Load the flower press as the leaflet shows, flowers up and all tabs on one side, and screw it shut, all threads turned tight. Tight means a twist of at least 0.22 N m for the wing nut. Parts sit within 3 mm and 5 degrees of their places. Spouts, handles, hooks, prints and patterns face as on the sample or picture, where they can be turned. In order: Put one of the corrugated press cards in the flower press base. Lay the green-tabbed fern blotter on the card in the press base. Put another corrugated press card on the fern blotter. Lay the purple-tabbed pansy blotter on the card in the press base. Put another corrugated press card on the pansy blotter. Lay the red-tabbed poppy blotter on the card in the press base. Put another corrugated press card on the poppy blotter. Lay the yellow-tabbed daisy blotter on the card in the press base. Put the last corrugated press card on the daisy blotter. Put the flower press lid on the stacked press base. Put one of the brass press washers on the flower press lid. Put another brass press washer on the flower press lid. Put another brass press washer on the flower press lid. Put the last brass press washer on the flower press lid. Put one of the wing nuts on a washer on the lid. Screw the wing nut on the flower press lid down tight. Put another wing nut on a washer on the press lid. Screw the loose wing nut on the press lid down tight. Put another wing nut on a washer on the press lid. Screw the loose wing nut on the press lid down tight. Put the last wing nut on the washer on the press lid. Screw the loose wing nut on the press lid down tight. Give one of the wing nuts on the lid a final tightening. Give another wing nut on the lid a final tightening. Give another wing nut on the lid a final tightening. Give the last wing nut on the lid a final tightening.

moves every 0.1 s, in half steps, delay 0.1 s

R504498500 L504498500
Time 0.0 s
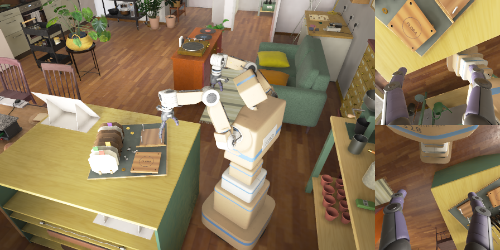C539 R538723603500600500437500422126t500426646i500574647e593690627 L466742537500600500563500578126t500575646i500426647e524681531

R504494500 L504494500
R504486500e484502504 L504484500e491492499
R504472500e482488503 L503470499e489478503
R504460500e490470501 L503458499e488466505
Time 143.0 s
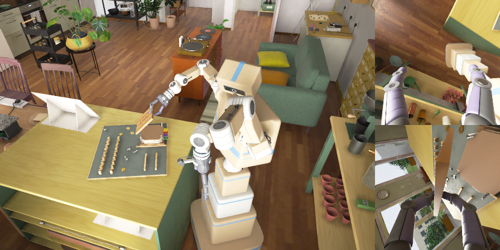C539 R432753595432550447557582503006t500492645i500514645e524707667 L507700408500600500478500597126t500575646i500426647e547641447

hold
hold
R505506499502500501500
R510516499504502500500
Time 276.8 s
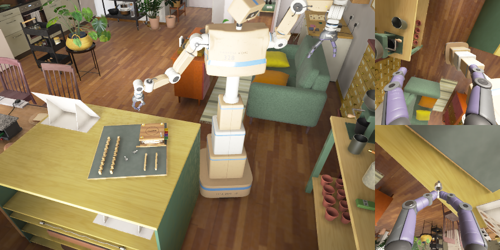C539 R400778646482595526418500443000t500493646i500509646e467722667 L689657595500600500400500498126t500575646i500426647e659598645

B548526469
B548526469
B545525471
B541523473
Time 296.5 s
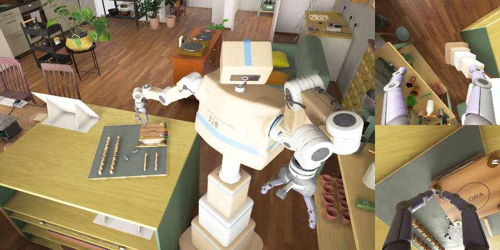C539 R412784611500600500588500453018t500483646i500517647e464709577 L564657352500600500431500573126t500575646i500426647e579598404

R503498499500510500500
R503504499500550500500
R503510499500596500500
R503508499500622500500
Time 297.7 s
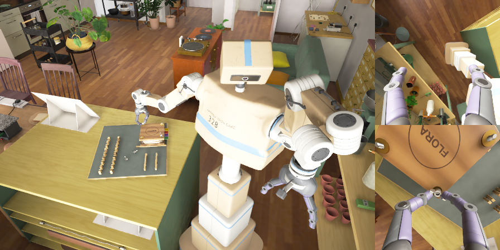C539 R412786611500600500419500441019t500482646i500517646e463716567 L564657352500600500431500573126t500575646i500426647e579598404

R503496499502624501500t500503499i500494498
R502496501501626498500t500507498i500490497
R502496501501626498500
R504496500500626500500i500493498
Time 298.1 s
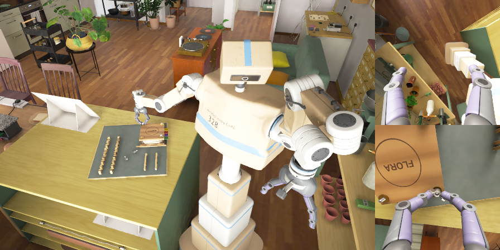C539 R412786611500600500403500526013t500484645i500514645e458714565 L564657352500600500431500573126t500575646i500426647e579598404

R504494500500610500500t500502499i500497499
R504488500500524500500t500501500i500499500
R503480499501436498500i500500501
R503476499503384499500
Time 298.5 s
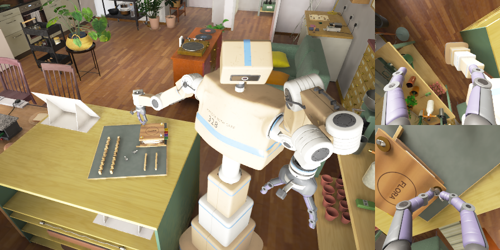C539 R412785611500600500424500565010t500485645i500512645e454710565 L564657352500600500431500573126t500575646i500426647e579598404

R505476499500374500500t500497501i500505501
R505482499500374500500
R504486500498372499500
R502492501497376501500
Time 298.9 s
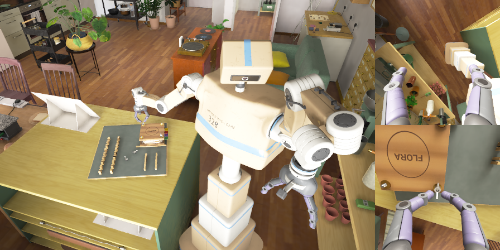C539 R412782610500600501401500483016t500483646i500516646e461716565 L564657352500600500431500573126t500575646i500426647e579598404

R502494501499372502500
R503496499499374502500
R504496500500376500500
R503496499500376500500
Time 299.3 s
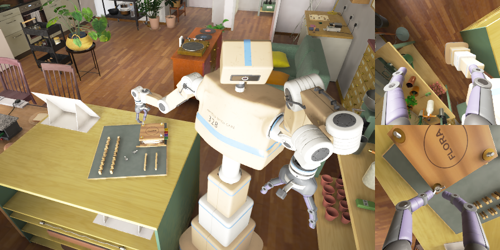C539 R412781611500600500452500412018t500483646i500517646e464717567 L564657352500600500431500573126t500575646i500426647e579598404

R503498499500372500500e502494513
R503498499497374501500
R503498499499374502500
R503508499499376502500
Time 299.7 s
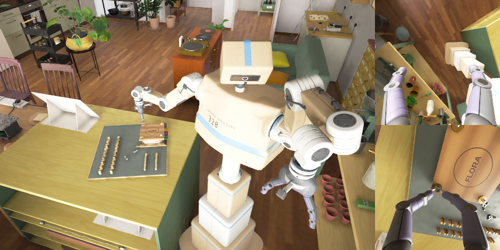C539 R412781611500600500538500408018t500483646i500517646e464715570 L564657352500600500431500573126t500575646i500426647e579598404

R503520499500388500500
R504522500500474500500
R504516500499564502500
R503508499499618502500
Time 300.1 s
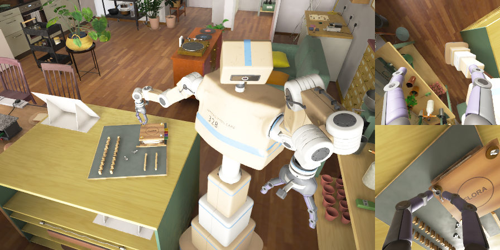C539 R412785611501600500575500434018t500483646i500517646e464711575 L564657352500600500431500573126t500575646i500426647e579598404

R501500498500628500500
R503498499500628500500
R503498499500626500500
R503498499500624500500
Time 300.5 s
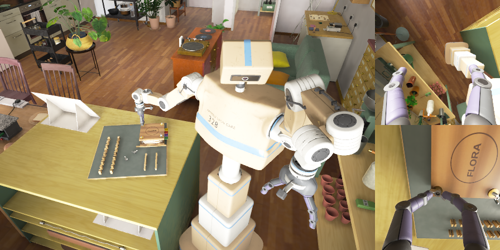C539 R412786611500600499496499400019t500482646i500517647e464715570 L564657351500600500431500573126t500575646i500426647e579598404

R503498499501626498500
R503498499501624498500i500499500
R503498499501626498500
R502498501502626501500
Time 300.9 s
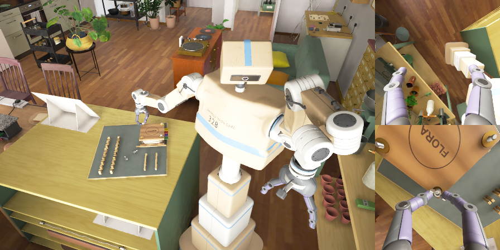C539 R412786610500600499419500441019t500482646i500517646e462716567 L564657352500600500431500573126t500575646i500426647e579598404

R502496501502626501500e474484489
R503496499500624500500
R503496499500624500500
R503496502501626498500
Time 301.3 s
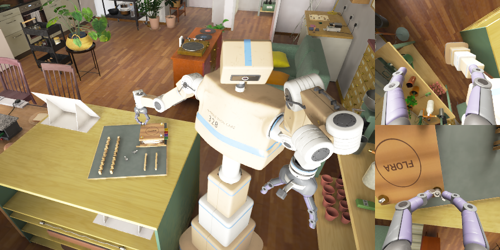C539 R412787610499600500403499526019t500482646i500517647e458713565 L564657352500600500431500573126t500575646i500426647e579598404

R504496500501620498500
R503496499500574500500
R503496499500530500500
Rt500502499
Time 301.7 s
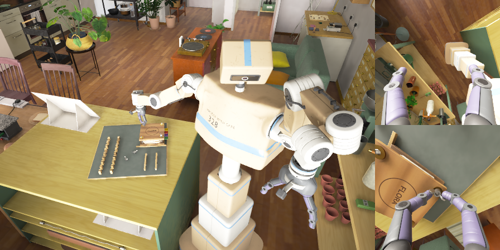C539 R412787610500600500441500581019t500482646i500517647e452708565 L564657352500600500431500573126t500575646i500426647e579598404

R503496499500500500500
hold
Rt500502500
R503494499500484500500
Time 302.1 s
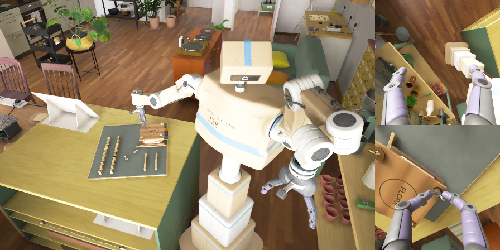C539 R412787610500600500441500581019t500482646i500517647e452707565 L564657352500600500431500573126t500575646i500426647e579598404

R503486499500440500500
R503478502500398500500
R504476500500378500500
R504478500500372500500t500499500
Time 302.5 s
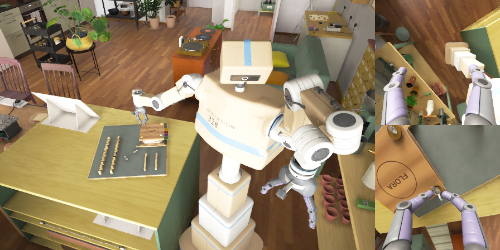C539 R412784611500600500410500544017t500484646i500517647e455711565 L564657352500600500431500573126t500575646i500426647e579598404

R504484498500374500500
R503488499499376502500
R503492499497376501500
R504494500498376499500
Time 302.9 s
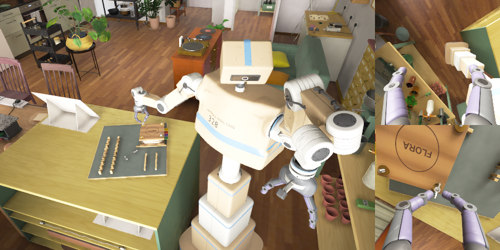C539 R412781610500600500410500456018t500483646i500517647e461716565 L564657352500600500431500573126t500575646i500426647e579598404

R503496499500378500500
R503498499499376502500
R502498501499376502500
R503496502499376502500
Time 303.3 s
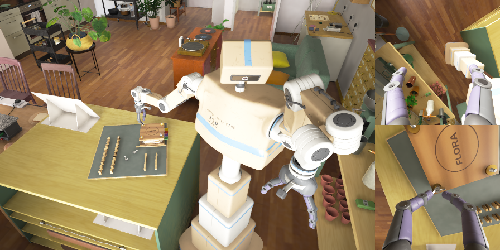C539 R412781610500600500477500403018t500483646i500517647e464716567 L564657352500600500431500573126t500575646i500426647e579598404

R504496500500372500500e501492514
R503500499500374500500
R502512501500374500500
R503520499499404502500e496468539
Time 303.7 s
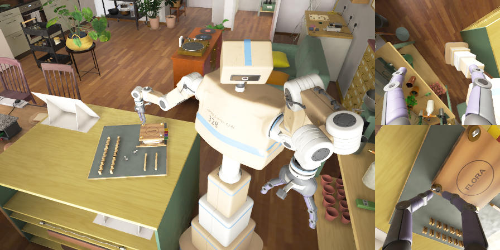C539 R412782611501600501563500422018t500483646i500517647e465715571 L564657352500600500431500573126t500575646i500426647e579598404

R503520499499496502500
R503514499499580502500
R503506499499620502500
R504500498500628500500
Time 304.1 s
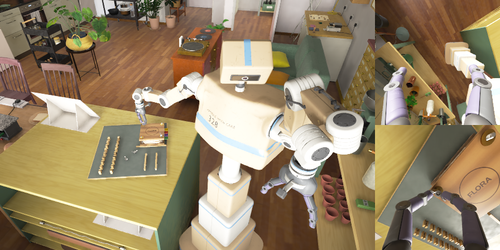C539 R412786611500600500556500417018t500482646i500517647e464712574 L564657352500600500431500573126t500575646i500426647e579598404

R504498498500628500500
R503498499500626500500
R503498499500626500500
R503498499500624500500
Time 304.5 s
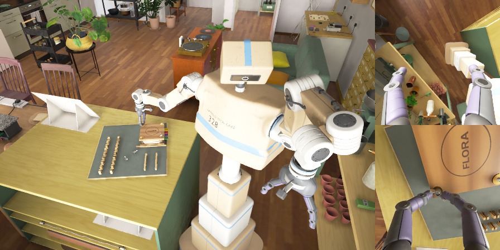C539 R412787611500600499469499405019t500482646i500517647e464715569 L564657352500600500431500573126t500575646i500426647e579598404

R502496501500624500500
R502496501501624498500
R502498501501624498500
R502498501502626501500e471484490
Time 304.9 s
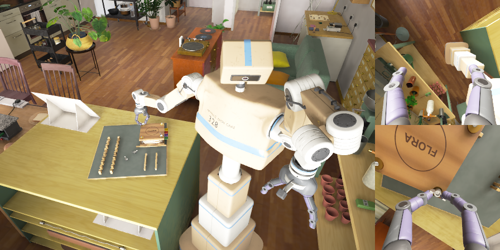C539 R412787610500600499406500465019t500482646i500517647e461715566 L564657351500600500431500573126t500575646i500426647e579598404

R502496501502624501500
R503496499501628498500t500501499
R504496500499626497500
R504494500500598500500t500502499
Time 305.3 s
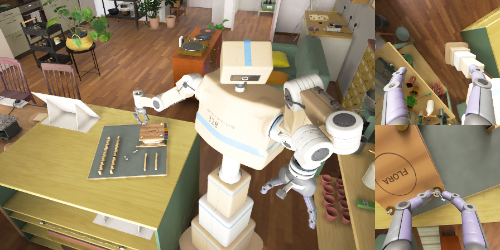C539 R412787611500600500414500551019t500482646i500517647e456711565 L564657352500600500431500573126t500575646i500426647e579598404

R503486499500506500500
R503478499500422500500t500502500i500501500
R504474500500380500500i500501500
R505478499500372500500t500500501i500501500
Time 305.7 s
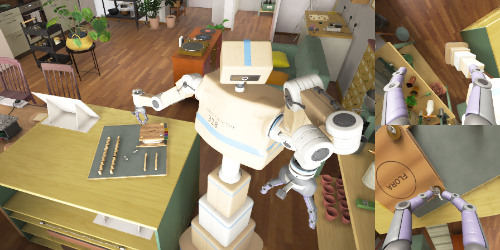C539 R412784611500600500410500544017t500483646i500517647e455710565 L564657352500600500431500573126t500575646i500426647e579598404

R504482498500372500500t500499500i500499500
R503488499500374500500t500499500i500499500
R502492501500376500500
R504496500499376502500
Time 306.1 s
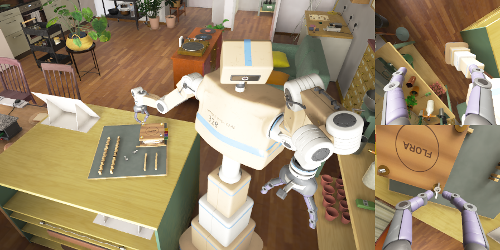C539 R412781611500600500410501456018t500483646i500517647e461715565 L564657352500600500431500573126t500575646i500426647e579598404

R503496499499376502500
R504496500499376502500
R502496501500376500500
R503498499500374500500
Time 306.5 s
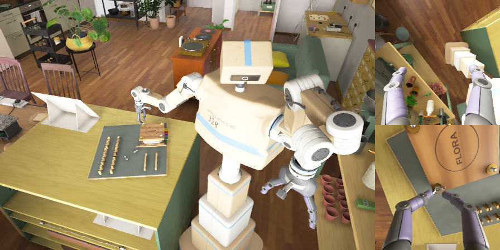C539 R412781611500600500478500403018t500483646i500517647e464716567 L564657352500600500431500573126t500575646i500426647e579598404

R503498499500376500500e501492514
R503500499497374501500
R503510499498374499500
R503518499500390500500
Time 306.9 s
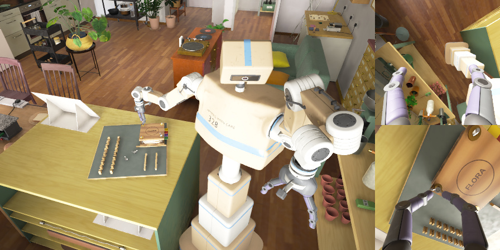C539 R412782610501600500562500422018t500483646i500517647e464714571 L564657352500600500431500573126t500575646i500426647e579598404

R504512500499434502500
hold
hold
R503504499500550500500
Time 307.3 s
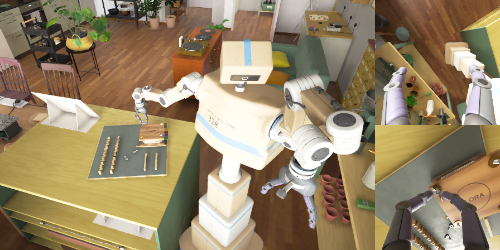C539 R412785611500600500588500453018t500483646i500517647e464711575 L564657352500600500431500573126t500575646i500426647e579598404

R503512499500600500500
R503510499500626500500
R503500499502628501500
R503498499502628501500
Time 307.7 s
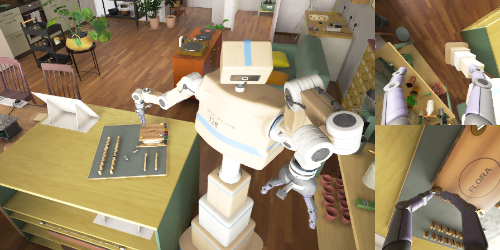C539 R412787611500600499541499409019t500482646i500517647e464713572 L564657351500600500431500573126t500575646i500426647e579598404

R503498499500628500500
R503498499500626500500
R503496499500626500500
R502496501501628498500
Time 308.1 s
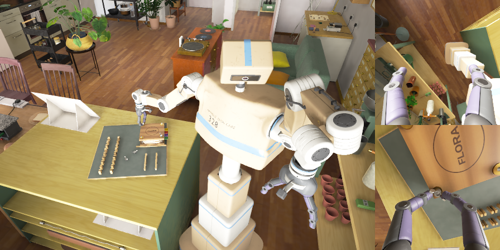C539 R412787610500600500453499412019t500482646i500517647e463716568 L564657352500600500431500573126t500575646i500426647e579598404

R502498501501626498500
R502498501500626500500
R503496499500626500500
R503496499500624500500t500501500e466476494
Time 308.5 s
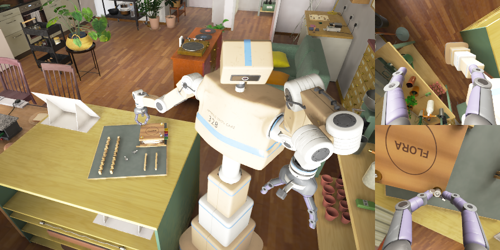C539 R412787610499600499402499482019t500482646i500517647e460714566 L564657351500600500431500573126t500575646i500426647e579598404

R504498500501626498500
R504496500501626498500
R503494499501608498500
R503488499500526500500
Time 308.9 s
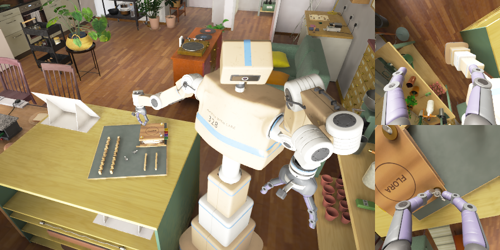C539 R412787610500600500424500565019t500482646i500517647e453709565 L564657352500600500431500573126t500575646i500426647e579598404

R503480502500434500500
R504476500500384500500t500502500
R503476499500374500500t500501500
R504482498500372500500t500499500
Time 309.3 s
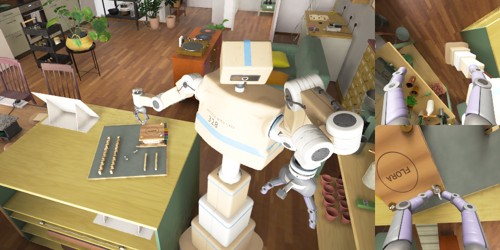C539 R412784611500600500404500527017t500483646i500517647e455711565 L564657352500600500431500573126t500575646i500426647e579598404

R503486499500374500500t500499500
R504492500499374502500
R504494500499374502500
R504496500500376500500
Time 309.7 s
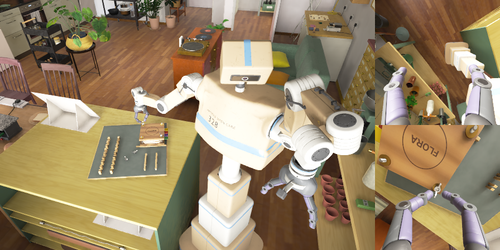C539 R412782611500600500419500441018t500482646i500517647e461716565 L564657352500600500431500573126t500575646i500426647e579598404

R503496499500374500500
R503498499499374502500
R503496499499374502500
R502496501500374500500
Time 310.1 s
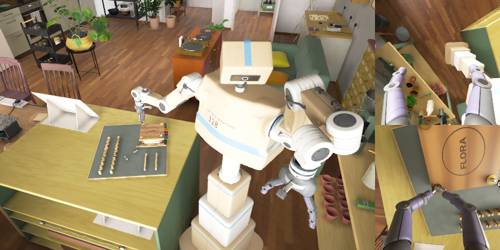C539 R412782610500600500494500400018t500482646i500517647e464717567 L564657352500600500431500573126t500575646i500426647e579598404

R502498501500372500500e499486518
R502510501500374500500
R503520499500392500500e496468539
R504522498497476501500
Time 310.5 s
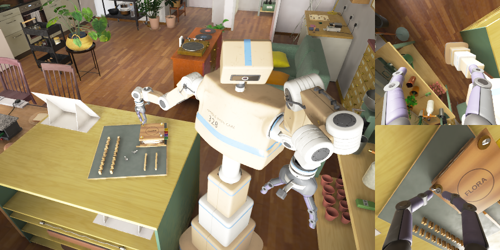C539 R412784611501600501575500434018t500482646i500517647e465714571 L564657352500600500431500573126t500575646i500426647e579598404

R505516499497566501500
R503510499499616502500
R503502499502626501500
R503498499502626501500
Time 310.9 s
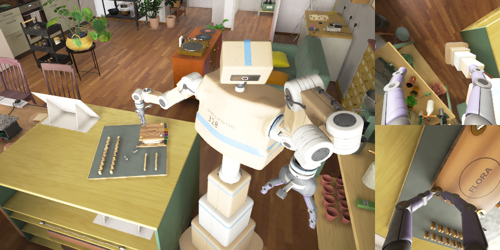C539 R412787611500600500540500409019t500482646i500517647e464713573 L564657352500600500431500573126t500575646i500426647e579598404

R503496499500628500500
R503498499500628500500
R503498499500628500500
R503496499500628500500
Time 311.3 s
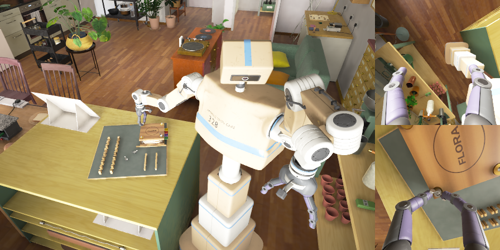C539 R412787610500600499452499412019t500482646i500517647e463716568 L564657352500600500431500573126t500575646i500426647e579598404

R502496501500624500500
R502496501501626498500t500501499e472484488
R502496501501626498500
R502496501501626498500
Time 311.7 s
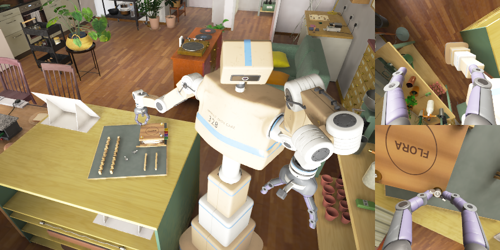C539 R412787610500600499402500482019t500482646i500517647e460715566 L564657352500600500431500573126t500575646i500426647e579598404

R502496501501626498500
R504496500500626500500t500502500
R504496500502616501500
R503496499501574498500
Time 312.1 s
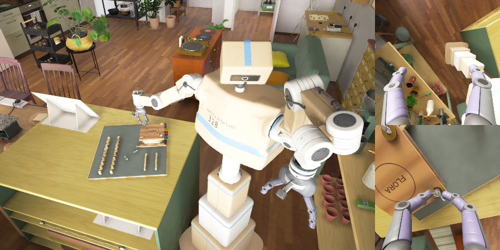C539 R412787611499600500424500565019t500482646i500517647e454709565 L564657352500600500431500573126t500575646i500426647e579598404

R503496499501530498500
hold
Ri500499499
Rt500502499
hold
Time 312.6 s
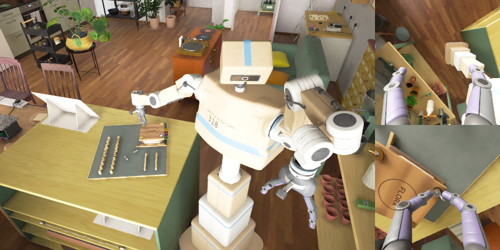C539 R412787610500600500441500581019t500482646i500517647e451707565 L564657352500600500431500573126t500575646i500426647e579598404

R503494499500488500500
R502486501500446500500i500499500
R502480501500402500500
R504476500499378502500
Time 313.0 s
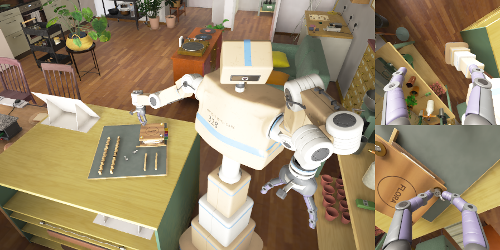C539 R412786611500600500430500571017t500483646i500517646e452708565 L564657352500600500431500573126t500575646i500426647e579598404

R505478499499374502500t500499500
R504480500500372500500t500499501
R503486499500376500500
R503492499500376500500i500501500
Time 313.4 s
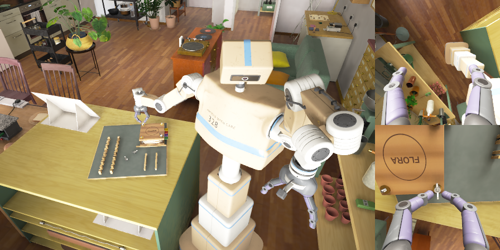C539 R412782611500600500400500491017t500483645i500516646e459715565 L564657352500600500431500573126t500575646i500426647e579598404

R503496499499372502500
R504498500497372501500
R504496500500376500500
R503496499500374500500
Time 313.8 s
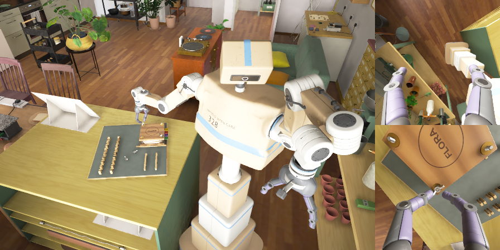C539 R412782610500600500444500417018t500483646i500517646e463717566 L564657352500600500431500573126t500575646i500426647e579598404

R503498499499374502500
R502496501499376502500e501490514
R502498501499374502500
R502510501500374500500
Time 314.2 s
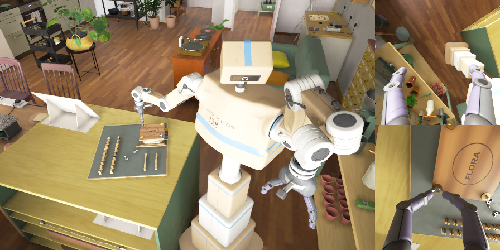C539 R412782611500600500530500405018t500483646i500517646e465716569 L564657352500600500431500573126t500575646i500426647e579598404

R503520499500396500500e496468539
R503522499500484500500
R503516499499572502500
R504508498499620502500
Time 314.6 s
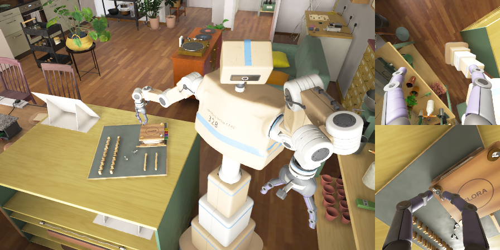C539 R412786611501600501579500439018t500483646i500517646e464711575 L564657352500600500431500573126t500575646i500426647e579598404

R504500498499628502500
R504498498500626500500
R503498499500626500500i500499500
R503498499500626500500t500500499
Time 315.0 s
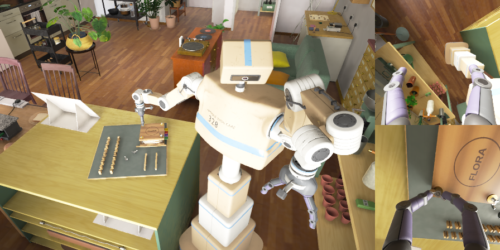C539 R412787611500600499505499400019t500482646i500517646e464715570 L564657351500600500431500573126t500575646i500426647e579598404

R503498499501626498500
R503496499501626498500
R502496501500626500500i500499501
R502496501502628501500
